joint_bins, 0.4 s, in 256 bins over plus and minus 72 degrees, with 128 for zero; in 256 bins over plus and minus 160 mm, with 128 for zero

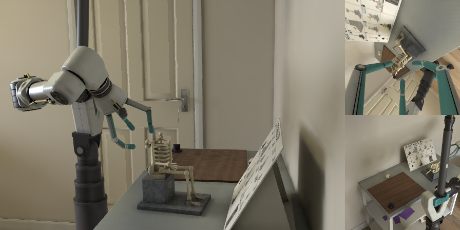R joints 111 80 -99 47 -49 108 -36, 489 -567 258, 18 68 -71, -94 -9 -32, 64, tips 0 -39 200, 33 19 200, -33 19 200. Torso joints 293. Camera 897 -1583 485, -28 95 -16, 96 28 -3

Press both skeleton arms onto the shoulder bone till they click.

138 124 131 134 100 130 109 170 128 110 128 144 137 128 113 137 128 128
